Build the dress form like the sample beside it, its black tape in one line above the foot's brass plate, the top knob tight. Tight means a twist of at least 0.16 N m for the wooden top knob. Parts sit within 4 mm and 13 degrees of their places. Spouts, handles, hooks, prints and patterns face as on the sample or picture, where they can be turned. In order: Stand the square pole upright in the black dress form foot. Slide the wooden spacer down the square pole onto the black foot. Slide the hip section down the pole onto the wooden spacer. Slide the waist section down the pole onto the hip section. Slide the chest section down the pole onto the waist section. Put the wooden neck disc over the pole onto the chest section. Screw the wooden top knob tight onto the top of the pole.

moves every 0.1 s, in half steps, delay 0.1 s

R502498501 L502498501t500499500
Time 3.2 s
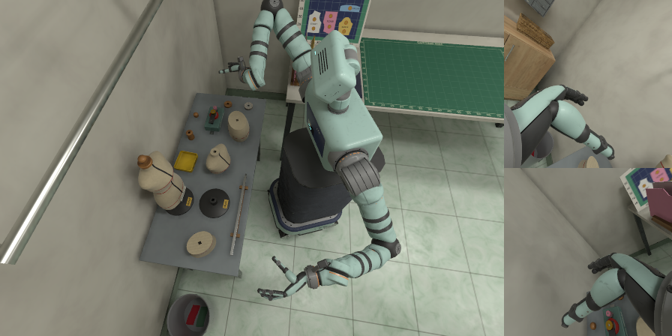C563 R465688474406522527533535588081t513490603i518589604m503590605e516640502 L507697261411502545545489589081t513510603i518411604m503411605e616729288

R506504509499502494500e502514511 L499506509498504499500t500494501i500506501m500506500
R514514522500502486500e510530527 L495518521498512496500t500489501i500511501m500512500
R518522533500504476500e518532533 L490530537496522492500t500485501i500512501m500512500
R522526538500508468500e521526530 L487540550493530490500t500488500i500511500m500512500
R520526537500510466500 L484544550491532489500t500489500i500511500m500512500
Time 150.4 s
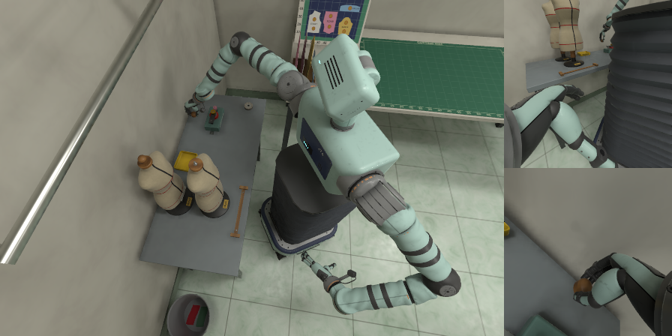C563 R414753463499600501401499516021t513522605i518555605m503555605e485657471 L562764282524574562593500464081t512524595i518398596m503398598e632695259

R519458432500464500500
R518456430500464500500
R518454427498462499500
R519452422498462499500e500464493
R520448416498462499500
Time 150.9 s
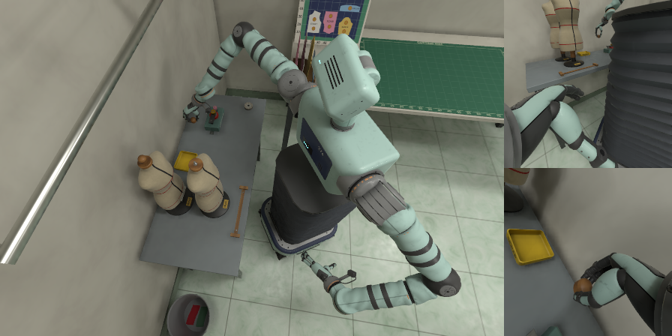C563 R418742444499600501402499480021t513522605i518555605m503555605e488648473 L562764282524575562593500464081t512524595i518398596m503398598e632695259

R523446413498464499500
R522444410500466500500
R523444409500468500500
R524442411498470499500
R523438413498472499500
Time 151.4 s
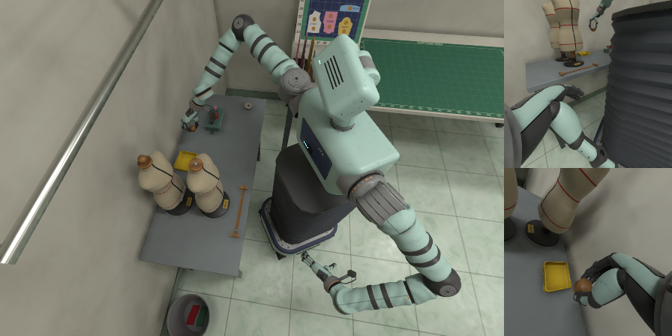C563 R424727419499600500414499450021t513522605i518555605m503555605e488640471 L562764282524574562593500464081t512524595i518398596m503398598e632695259

R523434416498474499500t503520494i499486496
R524432419500478500500
R521430422499482502500
R520426424497486500500e488474479
R521424426498488499500
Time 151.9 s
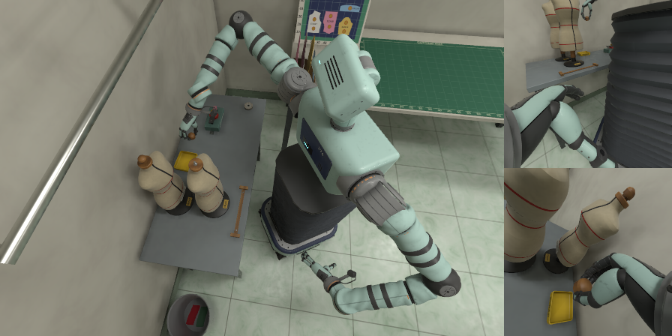C563 R430709397499600500426499433021t514521605i518555606m503555605e486635468 L562764281524574562593500464081t512524595i518398596m503398598e632695259

R522424425500490500500
R522424427500494500500
R521422429498494499500
R521422429498494499500
R523422430500496500500
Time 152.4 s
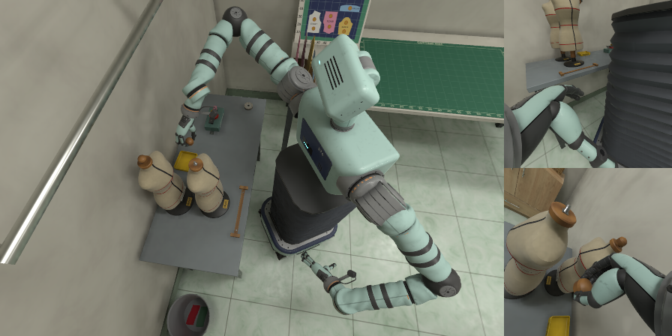C563 R435688376499600499432499427021t514521605i518555606m503555605e482627459 L562765281524574562593500464081t512524595i518398596m503398598e632695259

R523422430
R523424430500498500500e487458449
R523430433499496502500e490460449
R520440441e492468453
R516464457
